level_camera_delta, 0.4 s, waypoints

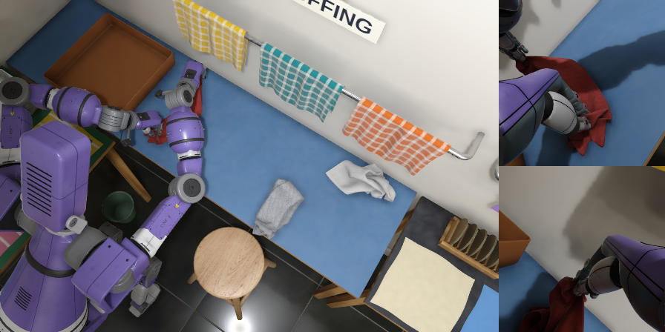R -182 1255 833, 11 90 43, 23 -44 87, 0, tips 15 40 126, 22 52 126, 1 50 126, -13 47 122. L -325 1329 632, 1 100 1, -85 1 -53, 0, tips 15 -39 125, 21 -53 126, 2 -49 125, -12 -47 121. Base. Camera 2126, 1 93 35, 100 -1 0

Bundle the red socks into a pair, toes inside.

R491521511503492499501t506545476i497474487m504487493 L500503499500500500500t505460478i497526487m503510494r500500500 B500500500
